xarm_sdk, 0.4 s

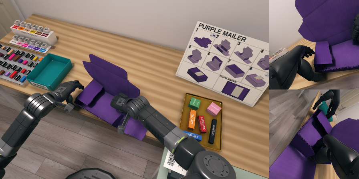R 478 -74 18, 28 -3 -96, 20 98 3, 0, tips 17 44 121, 19 57 125, 4 53 123, -12 53 122, -27 55 109. L 447 136 63, 26 -8 -96, -96 -11 -25, 83, tips 15 2 124, 21 -96 126, 4 -96 125, -12 -96 122, -27 -95 107. Base. Camera 132 -252 754, 54 18 -83, 34 -94 2
right.set_servo_cartesian([478.5, -74.1, 18.2, 178.1, 16.3, 168.2])
right.set_gripper_position(0)
right.move_thumb(16.9, 44.1, 121.1)
right.move_index(18.8, 57.0, 124.8)
right.move_middle(4.3, 53.2, 122.6)
right.move_ring(-12.1, 52.6, 122.0)
right.move_little(-26.9, 54.7, 109.3)
left.set_servo_cartesian([447.0, 136.3, 62.7, -165.6, -6.0, -85.1])
left.set_gripper_position(736)
left.move_thumb(14.8, 2.1, 124.1)
left.move_index(20.9, -95.8, 125.5)
left.move_middle(4.2, -96.3, 125.1)
left.move_ring(-12.2, -96.5, 121.9)
left.move_little(-27.2, -95.5, 106.8)
base.move(0.0, 0.0, 0.0)

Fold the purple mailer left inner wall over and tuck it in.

right.set_servo_cartesian([474.8, -77.6, -2.7, 179.9, 15.5, 168.8])
right.move_thumb(17.3, 60.9, 113.0)
right.move_index(19.6, 42.7, 119.6)
right.move_middle(4.4, 51.2, 121.8)
right.move_ring(-12.5, 52.9, 122.0)
right.move_little(-27.1, 54.8, 109.4)
left.set_servo_cartesian([468.6, 128.0, 66.7, -167.0, -5.9, -83.2])
left.set_gripper_position(737)
left.move_thumb(14.8, 2.3, 124.1)
left.move_index(20.9, -95.8, 125.2)
left.move_ring(-12.2, -96.6, 121.9)
left.move_little(-27.4, -96.8, 106.6)
